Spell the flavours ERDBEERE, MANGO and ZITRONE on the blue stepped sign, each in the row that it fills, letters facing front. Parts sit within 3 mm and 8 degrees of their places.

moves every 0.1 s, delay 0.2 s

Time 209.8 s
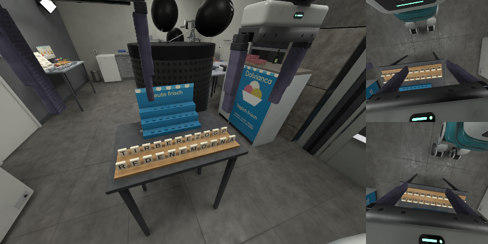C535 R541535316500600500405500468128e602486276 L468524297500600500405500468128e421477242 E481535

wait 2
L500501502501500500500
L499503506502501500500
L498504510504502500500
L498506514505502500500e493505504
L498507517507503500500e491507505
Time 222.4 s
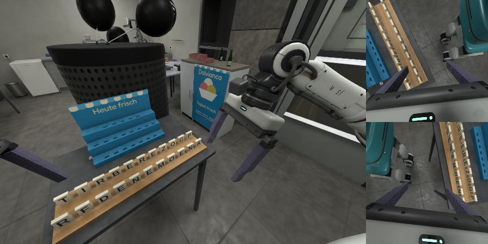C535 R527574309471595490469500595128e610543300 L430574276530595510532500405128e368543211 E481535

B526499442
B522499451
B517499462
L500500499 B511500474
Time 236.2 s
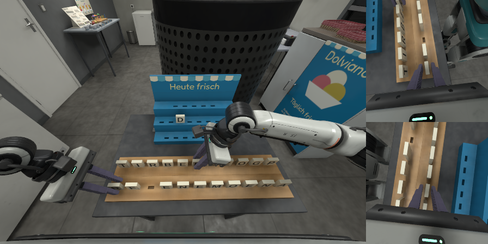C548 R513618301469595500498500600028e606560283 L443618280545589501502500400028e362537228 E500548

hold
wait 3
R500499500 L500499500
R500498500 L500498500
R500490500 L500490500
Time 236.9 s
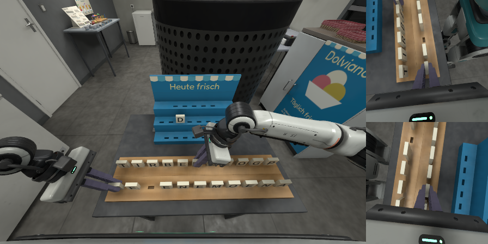C548 R513618301469595500498500600011e606560283 L443618280545589501502500400011e362537228 E500548

R500479500 L500478500
R502468502 L503467503
R506458508 L508458509
R513458517 L516460519
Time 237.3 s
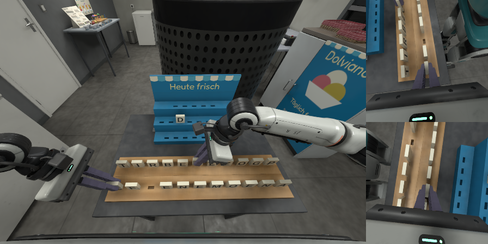C548 R513613301469595500499500600011e606558284 L444613280545589501502500400011e362535227 E500548

R521467527 L524470530
R526477535 L530480538e512526561
R529483539 L532488541e519523562
R531486539 L533491542e524518559
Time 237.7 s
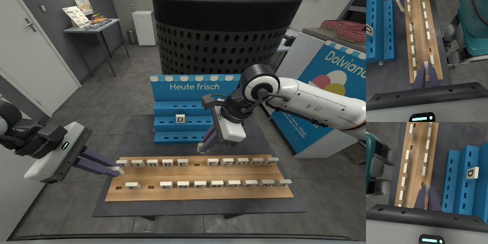C548 R518596308469595500498500600011e608550285 L450597288545589501502500400011e363541238 E500548

R531488539 L533493541
R529491541 L533492541
R526492544 L533492541
R519500543 L533493542
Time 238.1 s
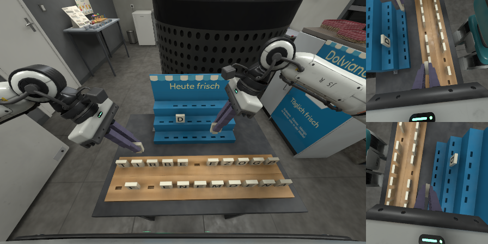C548 R531589325469595499498501600011e611546283 L464592305545589500501499400011e373548264 E500548

R509510540 L533492542
R502518530 L531493543
R499521515 L528495544
R499518505 L520502544
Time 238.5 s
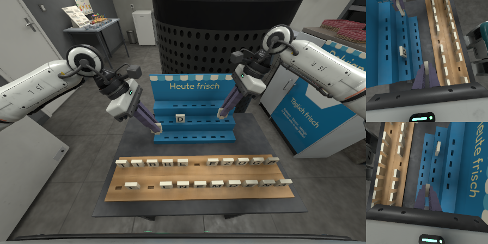C548 R540589343469595499498501600011e606545287 L478588323545589500501499400011e389550283 E500548

R499511501 L510510542
R500505500 L502518532
L499521517
L498519506
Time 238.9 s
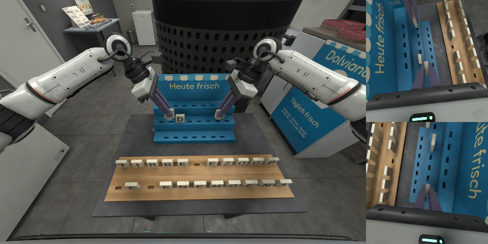C548 R539596347469595500498500600011e604547288 L488589342545589499501499400011e404549293 E500548

L499511501
L499505500
hold
hold
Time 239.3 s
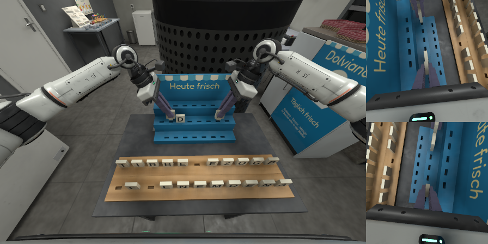C548 R540596347469595500498500600011e604547288 L488596346545589501502500400011e405552294 E500548

L500500500
hold
R499501500 L500501500
R499503500 L500503500
R500506500 L500505500
R500507500 L500507500
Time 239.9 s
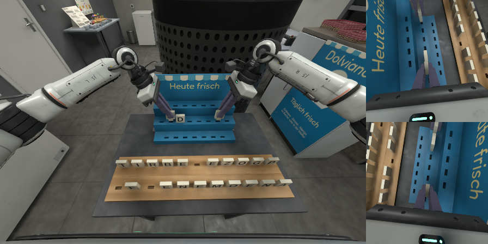C548 R539597347469595500498500600011e604547288 L487597346545589501502500400011e405552293 E500548

R500509500 L500509500
R500512499 L500512500
R500511499 L500510500
L500505500
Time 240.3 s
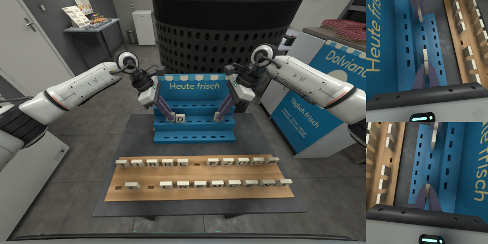C548 R539600347469595500498500600011e604549288 L487600346545589501502500400011e405553293 E500548

hold
hold
R500501500500500500517 L500501500500500500517
hold
hold
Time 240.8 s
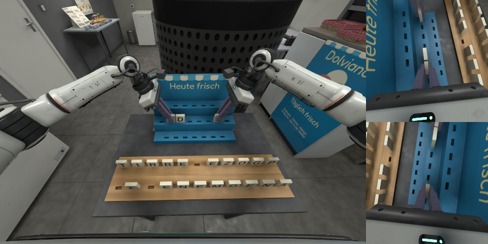C548 R539602347469595500498500600011e604550288 L487602346545589501502500400011e405554293 E500548

hold
hold
hold
R500491500 L500491500
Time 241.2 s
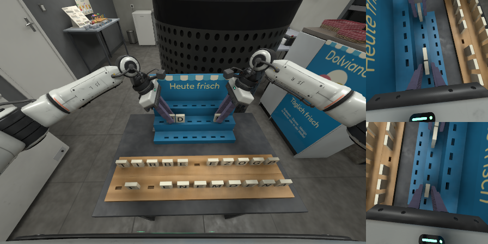C548 R539602347469595500498500600028e604550287 L487602346545589501502500400028e405555293 E500548

R500476500 L500477500
R499466493 L500467493500500501500
R497467481 L500467481500500503500
R495479468 L499479469500500504500
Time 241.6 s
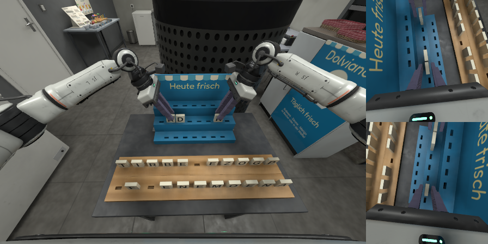C548 R539596347469595500499500600028e604548288 L487596346545589501502500400028e405552293 E500548

R491496457 L499496458500500504500
R489510453 L498510453499500504500
R487516453e516506484 L499516452499500504500
R486518454 L499518453499501504500
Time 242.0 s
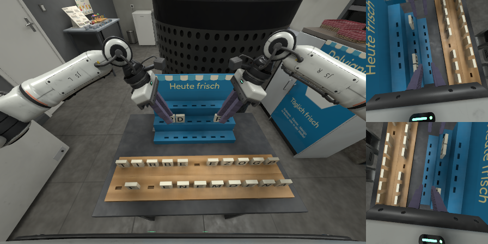C548 R536589332469595501499499600028e610546284 L487590331540592502502501400028e400548291 E500548

R486519454 L499519453499501504500
R487523456 L498523455499500504500
R488528460 L498528460499500504500
R491532470 L499533471499501503500
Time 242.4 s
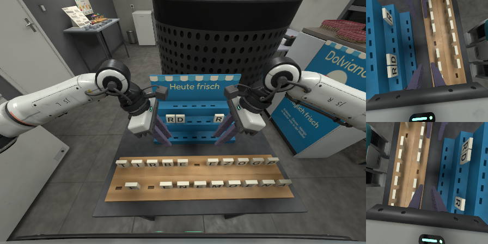C548 R530598312469595501499499600028e616549278 L486598311535594501502501400028e394552287 E500548

R495535485 L500535486
R498533495 L500532496
R500525500 L500524500
R500514501 L500514500
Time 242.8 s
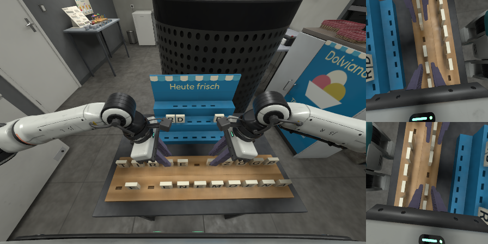C548 R527612301469595500499499600028e617555274 L486612300531595501501500400028e393558284 E500548

R500506500
hold
hold
L500500500
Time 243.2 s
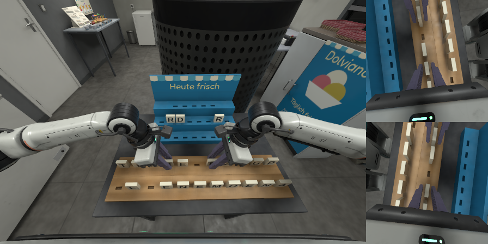C548 R527618301469595500498500600028e617559273 L486617300531595501501500400028e392561282 E500548

R500500500500500500472 L500500500500500501472
hold
hold
hold
hold
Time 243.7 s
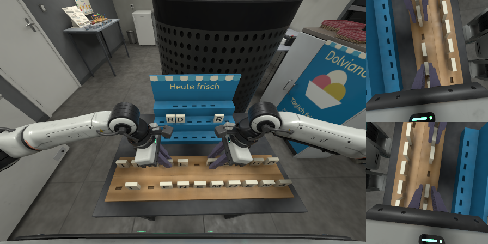C548 R527618301469595500498500600017e617559273 L486617300530595501501500400011e393561283 E500548

hold
R500499500
R500497500 L500498500
R500490500 L500491500
R500480500 L500480500e498489504
R502469503 L502468503e502481509
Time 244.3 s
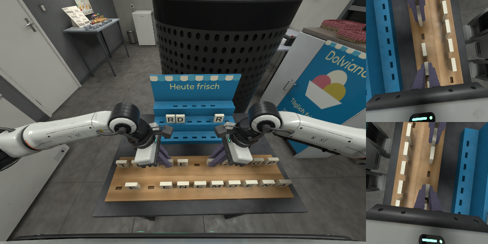C548 R527617301469595500498500600011e617558273 L486617300531595501501500400011e393561283 E500548

R505459508 L505459508
R512459516 L511459516
R518466526e503481502 L518465526
R523475534 L523474535
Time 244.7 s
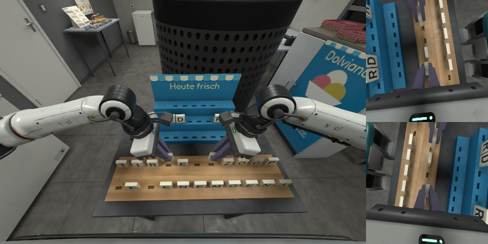C548 R528604303469595500499499600011e618553275 L487604302531595501501501400011e394554286 E500548

R526482539 L525482539
R527487541 L527487541
R527488541 L527488542
R525490542 L525490543
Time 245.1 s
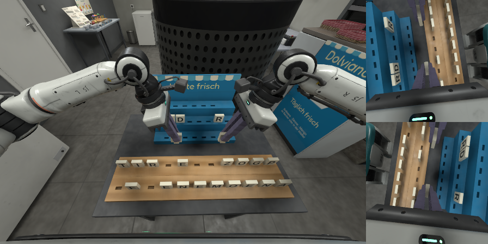C548 R538592316469595499498500600011e618547275 L496592316530595499501499400011e406547295 E500548

R522493544 L522493545
R516501543 L515501544
R508511540 L507511540
R501518529 L501518529
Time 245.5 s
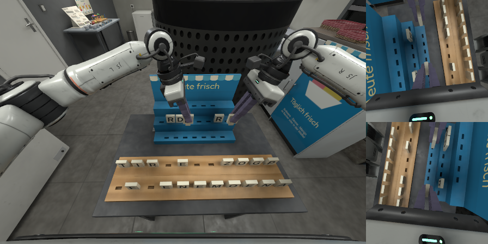C548 R548588335468595499498501600011e615545280 L507587334530595499501499400011e422543301 E500548

R499520514 L499521515
R499518504 L499518505501499500500
R500511500 L500511501
R500505500 L499505500
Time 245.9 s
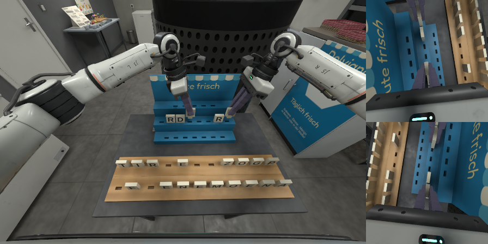C548 R550594347469595499498500600011e609546284 L509594346531595500501499400011e429544302 E500548

L499502500
hold
hold
hold
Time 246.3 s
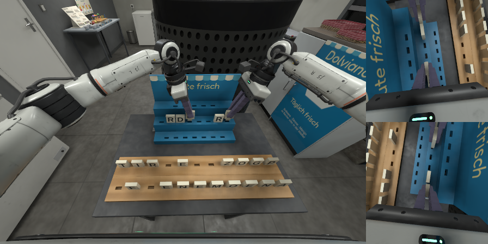C548 R550597347469595500498500600011e609548284 L509597347531595500502500400011e429545302 E500548

R500502500 L500502500
R500504500 L500504500
R500507500 L500506500
R500508500 L500508500
R500510500 L500511500
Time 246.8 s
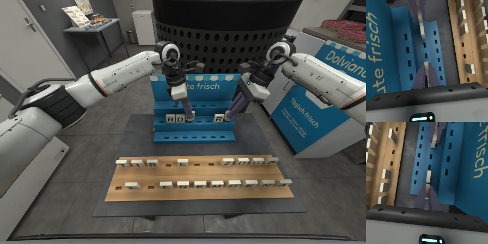C548 R550598347469595500498500600011e609548284 L509598347530595500502500400011e429546302 E500548

R500511500 L500512500
R500508500 L500508500
L500502500
hold
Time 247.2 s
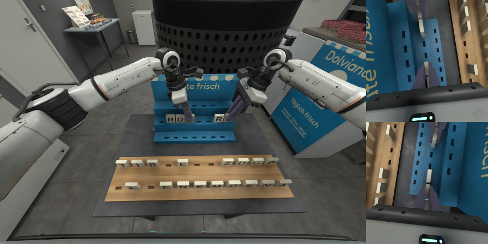C548 R550602347469595500498500600011e609550284 L509602347531595500502500400011e429548301 E500548

hold
R500501500500500500517 L500501500500500500517
hold
hold
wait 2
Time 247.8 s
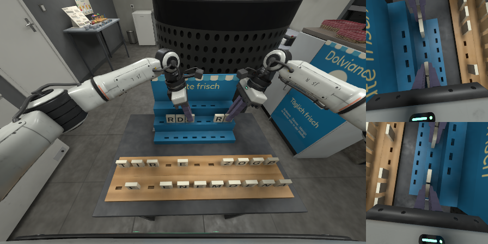C548 R550602347469595500498499600011e610550284 L509602347531595501502500400021e429548301 E500548

hold
R500490501 L500491500
R500474501 L500476500
R501466492 L498467494
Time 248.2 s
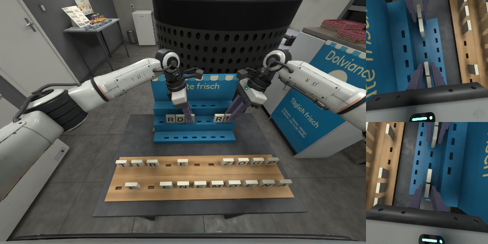C548 R550603347469595500498500600028e610550284 L509603347531595501502500400028e429548301 E500548

R502468476 L495468482
R503481462 L491478469
R504496453 L488493458
R505508447 L485505454
